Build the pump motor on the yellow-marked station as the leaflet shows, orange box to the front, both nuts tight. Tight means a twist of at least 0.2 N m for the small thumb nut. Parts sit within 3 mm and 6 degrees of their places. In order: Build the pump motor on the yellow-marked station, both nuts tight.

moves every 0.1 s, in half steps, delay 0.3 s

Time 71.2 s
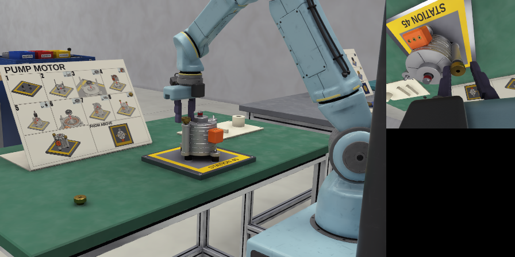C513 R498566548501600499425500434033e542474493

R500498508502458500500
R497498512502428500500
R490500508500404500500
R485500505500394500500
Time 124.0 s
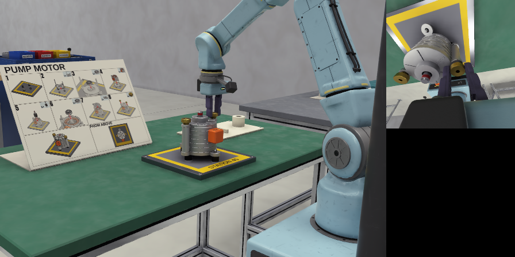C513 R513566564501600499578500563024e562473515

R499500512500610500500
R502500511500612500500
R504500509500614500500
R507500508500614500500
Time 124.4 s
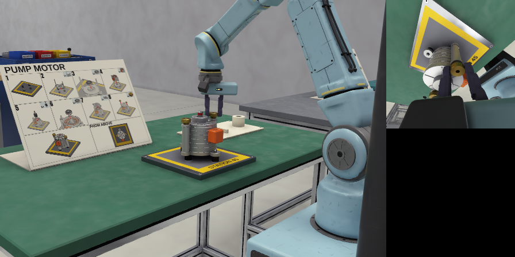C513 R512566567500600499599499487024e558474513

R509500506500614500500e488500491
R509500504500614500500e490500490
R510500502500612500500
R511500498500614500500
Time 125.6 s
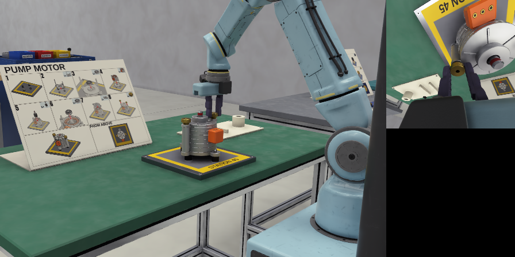C513 R518567568500600499416500446024e547475504

R500500500500500500510
R500500500500500500509
hold
hold
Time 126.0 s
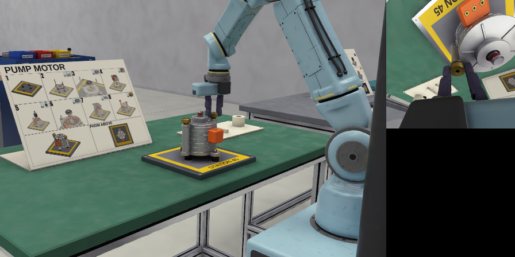C513 R518567567500600499412500453024e547475503

R498500500500498500500
R499500504500480500500
R500500508500454500500
R497500512500428500500
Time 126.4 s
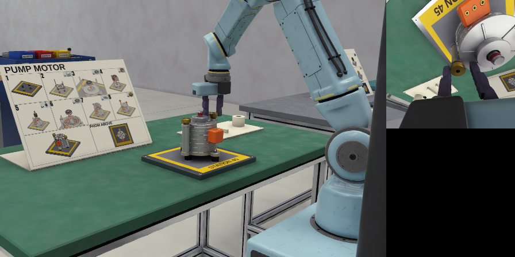C513 R518567567500600500412500453033e547475503

R494500511500406500500
R488500510500394500500
R485500505500388500500
R484500500498388500500
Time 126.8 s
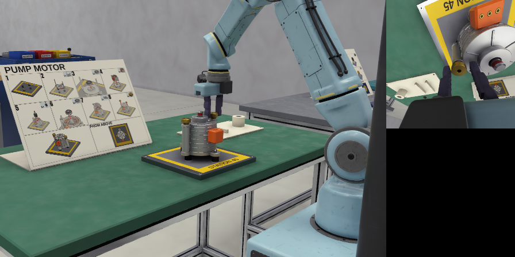C513 R518567569500600500431500427033e548475505

R484500499500388500500
R484500497500386500500
R486500491500386498500e519500516
R488500489500390498500
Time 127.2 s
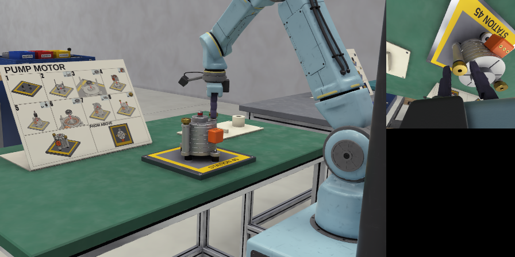C513 R515566570500600499508499400033e551475509

R492500488500390500500
R495500485498386500500
R498500483498386500500
R500500484500390500500
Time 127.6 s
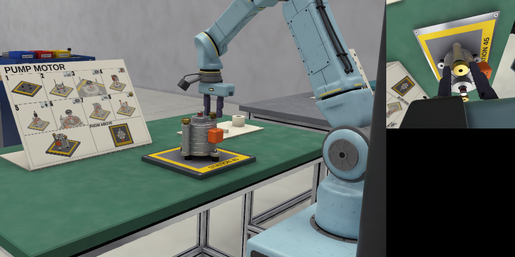C513 R512566569501600500581499441033e555475513

R503500484500390500500
R507500487500392500500
R511500488500392500500
R512500490500394500500
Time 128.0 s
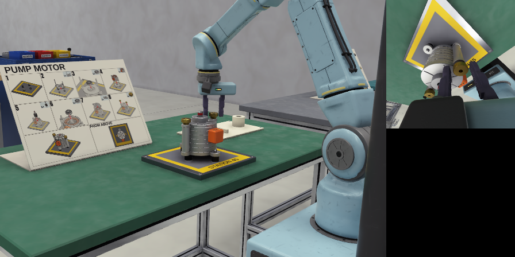C513 R511566565501600499597500523033e559474514

R514500493500396500500
R513500497500398500500
R515498499500398500500
R516500501500398500500
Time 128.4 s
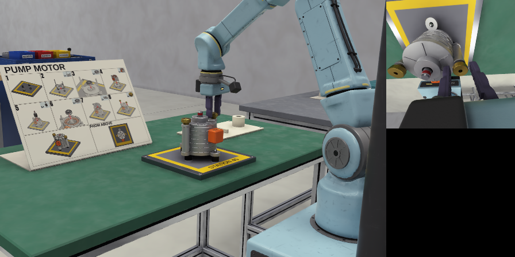C513 R513566563501600499549500587033e564473515

R515500505500396500500e529502519
R513500507498398500500
R508500508498414500500
R504500509500432500497
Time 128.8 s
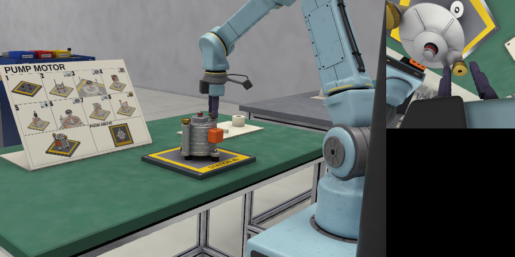C513 R516566562501600500473500596033e569473516

R500500508500458500500
R497500503500486500487
R496500501
hold
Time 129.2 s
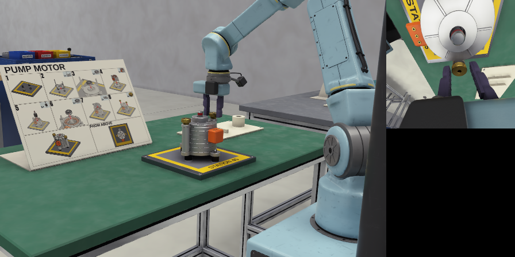C513 R518566564501600500419501558033e574474521

R498500500500500502491
hold
hold
R500500500500502500500
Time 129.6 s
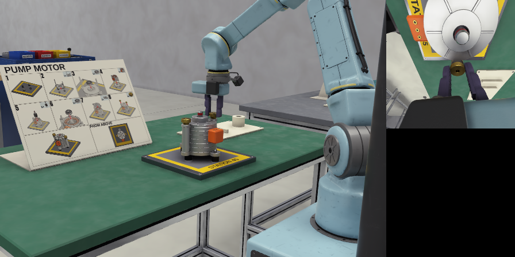C513 R518566565501600500415501553024e574474521

R498500498500522500500
R497500497500548500500
R493500494500572500500
R491500494500592500500
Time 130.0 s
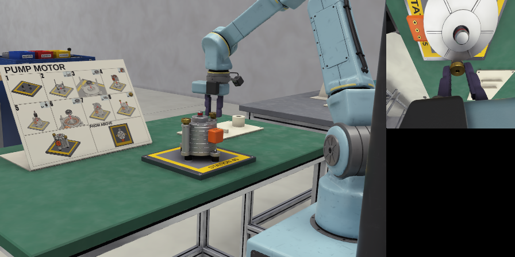C513 R518566565501600500415501553024e574474521

R489500495500602500500
R488500497500604500500
R488500499500602500500
R487500501500604500500
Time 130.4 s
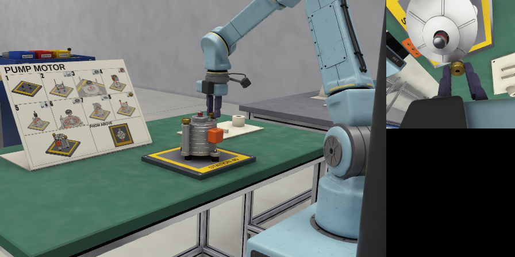C513 R517566563501600499453501588024e571473519

R487500503500608500500
R489500506500608500500
R490500508500606500500
R492500510500608500500
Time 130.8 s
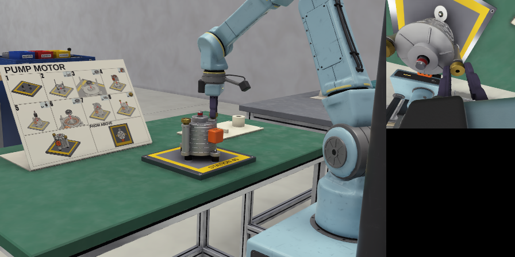C513 R515566563501600499530501595024e566473516

R494500511500608500500
R495500511500606498500
R497500512500608498500
R501500513500610500500
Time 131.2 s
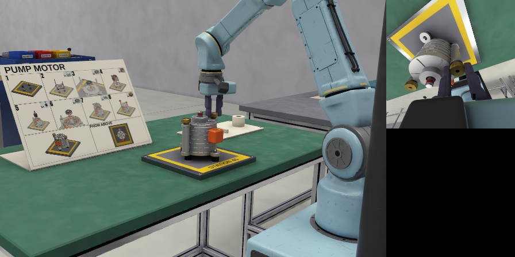C513 R513566565500600499591500542024e561474514

R504500511502612500500e487502495
R506500511502614500500
R508500510500614500500
R509500506500612500500
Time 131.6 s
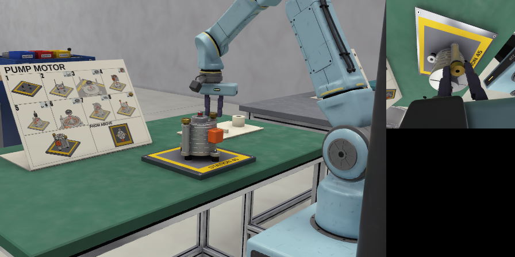C513 R513567567500600499593499462024e556474512

R509502504500612500500
R510502500500612500500
R511502498502614500500
R509502496502610500500
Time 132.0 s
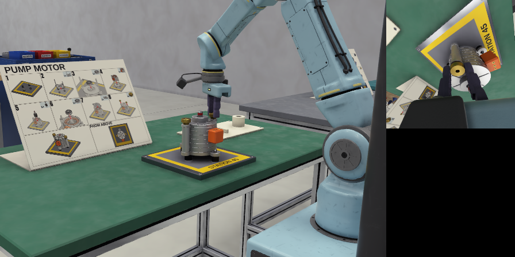C513 R514567569501600499531499405024e553475510

R510502494502606500500
R508502493502590500500
R505502495500568500500
R503500497500540500500
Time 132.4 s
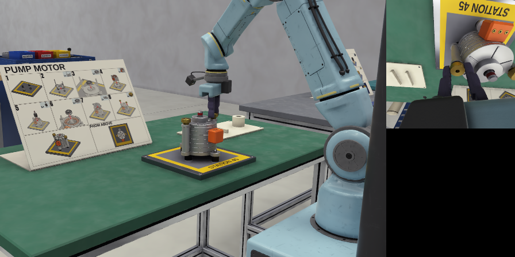C513 R517567569501600499449500414024e549475506

hold
R500500500500502500500
hold
R500500500500500500510
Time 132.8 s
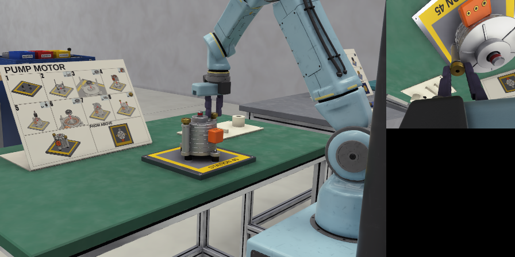C513 R518567568500600499412500452024e546475503

R500500500500500500509
hold
hold
R500500500500496500500
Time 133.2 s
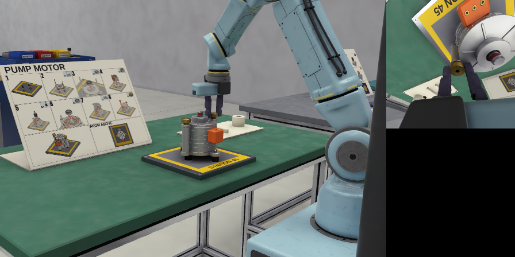C513 R518567568500600499412500453027e546475503

R501500504500476500500
R502500509500450500500
R497500512500422500500
R490500510500402500500e519500525
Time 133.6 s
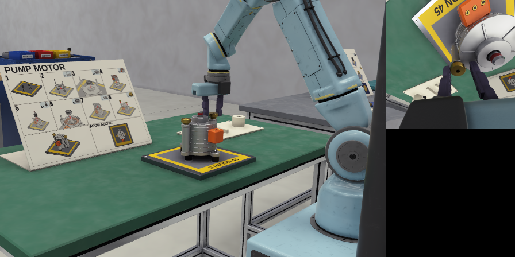C513 R518567568501600499412500452033e546475503

R486500509500392500500e521502525
R484500507500388500500
R484500500500388500500
R484500497500388500500
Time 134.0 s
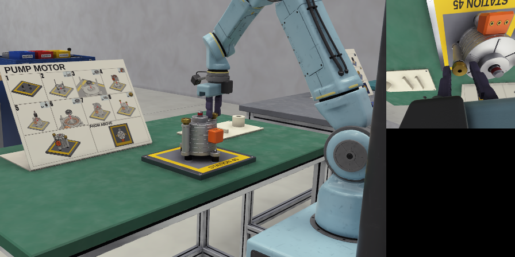C513 R518567569500600499442500419033e549475507

R485500495500386500500
R486500491500388498500
R488500487500386498500
R493500486498388500500
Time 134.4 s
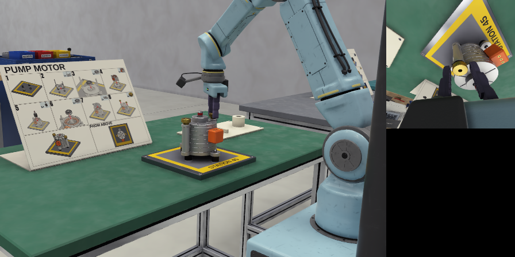C513 R514567570500600499534500406033e553475511

R495500487498386500500
R497500485500388500500
R501500484500392500500
R505500485500392500500
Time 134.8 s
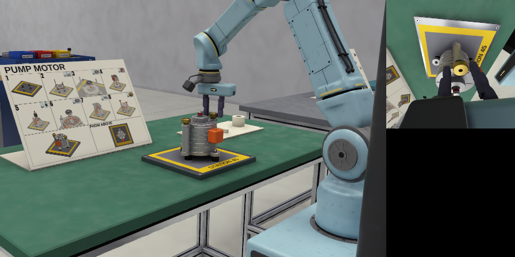C513 R511567568501600499594499465033e556475513

R507500487500392500500
R511500488500392500500
R512500490500394500500e528496510
R514500493500396500500
